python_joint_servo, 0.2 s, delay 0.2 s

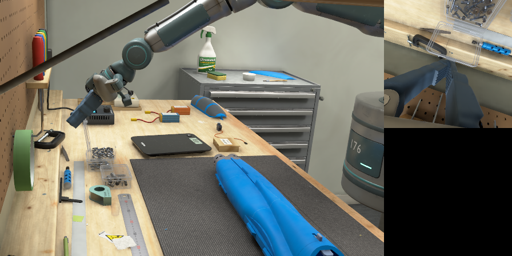R joints 15 71 55 0 13 -10, 893 -226 125, 63 -17 -76, 13 99 -11, 0. Torso joints 398. Camera 908 958 461, -26 -92 -28, -96 25 7
arm.servo_j([0.256, 1.234, 0.954, -0.002, 0.235, -0.169])
arm.gripper.move(0.000)
torso.move(0.398)

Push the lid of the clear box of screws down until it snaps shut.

arm.servo_j([0.266, 1.139, 1.178, 0.020, 0.114, -0.201])
